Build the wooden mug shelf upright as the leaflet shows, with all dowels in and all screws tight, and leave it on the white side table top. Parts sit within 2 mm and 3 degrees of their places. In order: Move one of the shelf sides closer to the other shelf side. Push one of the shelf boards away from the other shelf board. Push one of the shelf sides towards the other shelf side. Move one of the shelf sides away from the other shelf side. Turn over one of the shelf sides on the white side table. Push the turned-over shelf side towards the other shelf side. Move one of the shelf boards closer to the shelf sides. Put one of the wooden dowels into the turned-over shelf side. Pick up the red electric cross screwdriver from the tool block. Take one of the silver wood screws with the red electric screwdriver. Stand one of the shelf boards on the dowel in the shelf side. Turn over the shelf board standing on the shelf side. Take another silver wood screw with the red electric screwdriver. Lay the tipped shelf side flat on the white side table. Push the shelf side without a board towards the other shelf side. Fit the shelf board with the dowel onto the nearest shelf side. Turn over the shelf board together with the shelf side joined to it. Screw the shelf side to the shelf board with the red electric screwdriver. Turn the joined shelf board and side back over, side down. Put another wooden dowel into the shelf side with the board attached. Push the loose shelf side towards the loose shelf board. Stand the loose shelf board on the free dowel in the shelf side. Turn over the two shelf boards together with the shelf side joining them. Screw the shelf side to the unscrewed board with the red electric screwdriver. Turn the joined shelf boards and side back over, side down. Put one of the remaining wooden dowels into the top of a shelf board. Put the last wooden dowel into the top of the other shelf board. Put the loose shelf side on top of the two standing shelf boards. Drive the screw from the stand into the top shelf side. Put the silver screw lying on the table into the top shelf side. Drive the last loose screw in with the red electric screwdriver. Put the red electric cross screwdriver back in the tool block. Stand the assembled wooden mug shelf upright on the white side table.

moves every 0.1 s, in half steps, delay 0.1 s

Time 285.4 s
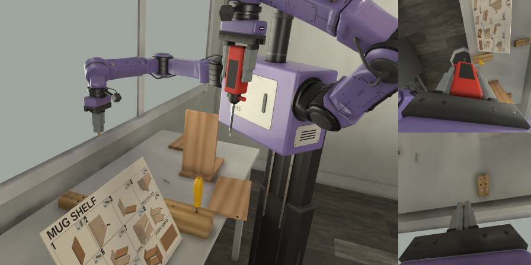C520 R415607531500600500467500406006e465553599 L522534440498600501427498569046e584509391

R502498508 B470501463
L508494511 B461501455
R507496508 L509494509 B454501445
R507496503 B450502437
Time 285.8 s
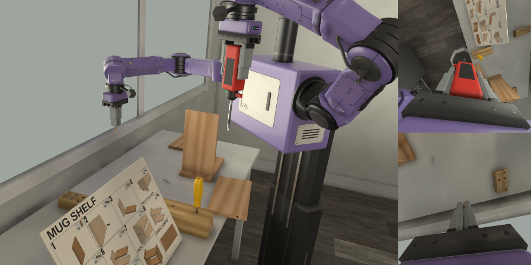C520 R428607556500600500455500410006e487553617 L523534453499600501437499578046e579509396

B448502432
R502498501 B449502431
B451502434
B456501439
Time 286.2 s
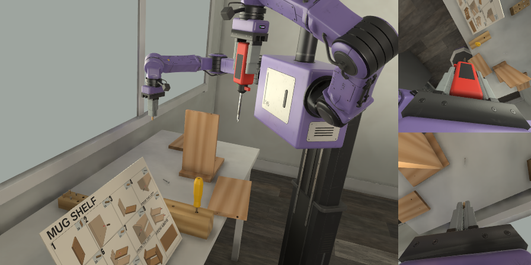C520 R461607594500600499438499421006e530553641 L532534473499600501454499589046e575509406

B463501449
B471500460
R494502496 B481499473
R492502494 B492499488
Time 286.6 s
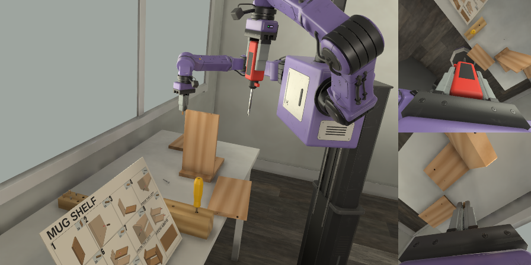C520 R490606618499600499426499432006e566553654 L542534487498600501469499595046e572509414

L492500494
hold
hold
hold
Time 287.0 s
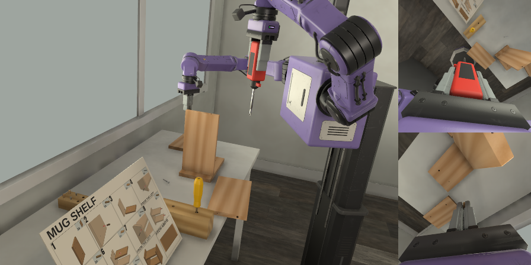C520 R493607619500600500425500433006e570553654 L542534488499600501470498595046e572509415

hold
hold
hold
hold
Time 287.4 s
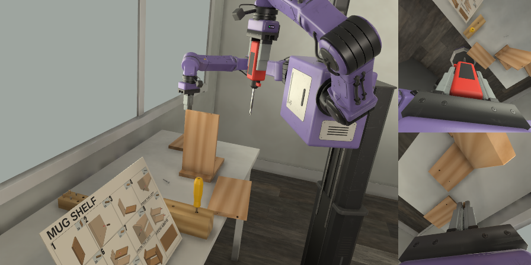C520 R494607620500600499425499434006e570553655 L542534488499600501471499596046e572509415

hold
hold
hold
R512512500 B500500500
